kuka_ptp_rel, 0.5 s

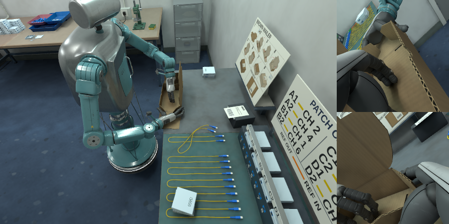R joints -6 31 -19 102 122 -26 -15, 397 -109 831, 6 99 -13, 100 -7 -4, 96, tips 9 -29 113, 23 122 116, 4 125 117. L joints 46 25 -62 106 56 -64 -24, 401 -1 817, 8 -1 -100, -8 100 -2, 60, tips 12 -6 124, 20 -78 125, 4 -84 125. Torso joints 292. Base. Camera 456 -878 1621, -7 68 -73, 100 2 -7

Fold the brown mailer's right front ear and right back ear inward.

R: PTP_REL {A1 0.04, A2 0.02, A3 -0.03, A4 -0.04, A5 0.06, A6 0.01, A7 -0.03}
R: GRIP(95.6)
R: SET_thumb({thumb_x -1.4, thumb_y -2.1, thumb_z -1.2})
R: SET_index({index_x 1.3, index_y 8.9, index_z -4.7})
L: PTP_REL {A1 0.01, A2 -0.02, A3 0.00, A4 -0.05, A5 0.02, A6 0.01, A7 -0.02}
L: GRIP(59.3)
